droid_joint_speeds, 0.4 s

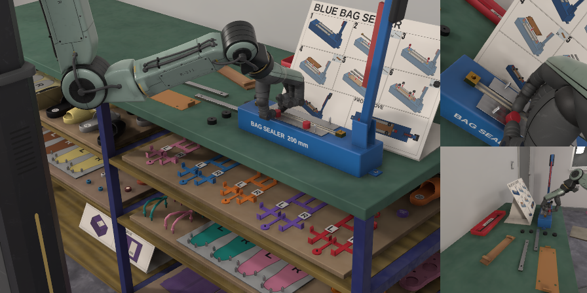R joints 47 0 111 28 -82 -44, 465 -252 63, 5 0 -100, 100 -1 5, 6, tips 22 37 128, 24 71 130, 8 53 89, -13 48 79. Torso joints 716. Base. Camera -673 -1318 795, 59 66 -46, 73 -68 -5

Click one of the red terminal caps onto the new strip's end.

[0.00, 0.00, 0.01, 0.00, -0.01, 0.01, 1.00, 0.003, 0.016, -0.005, 0.002, -0.017, -0.004, 0.000, -0.002, -0.013, 0.000, 0.000, -0.009, 0.000, 0.000, 0.000, 0.000]
